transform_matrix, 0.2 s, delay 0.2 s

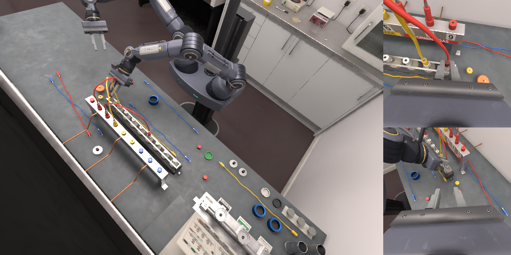R 496 -384 244, 32 64 -70, 90 -44 0, 32. L 581 -197 128, 71 5 -70, 7 -100 0, 11. Base. Camera 904 463 956, -49 -24 -84, -67 72 18
right matrix: 0.302 0.899 0.316 0.496 0.627 -0.437 0.645 -0.384 0.718 0.004 -0.696 0.244; gripper: 0.032
left matrix: 0.703 0.065 0.708 0.581 0.044 -0.998 0.049 -0.197 0.710 -0.003 -0.705 0.128; gripper: 0.011
base: 0.000 0.000 0.000

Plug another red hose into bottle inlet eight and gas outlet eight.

right matrix: 0.302 0.899 0.316 0.495 0.627 -0.437 0.645 -0.384 0.718 0.004 -0.696 0.245
left matrix: 0.718 0.074 0.692 0.580 0.049 -0.997 0.056 -0.196 0.695 -0.006 -0.719 0.107; gripper: 0.000
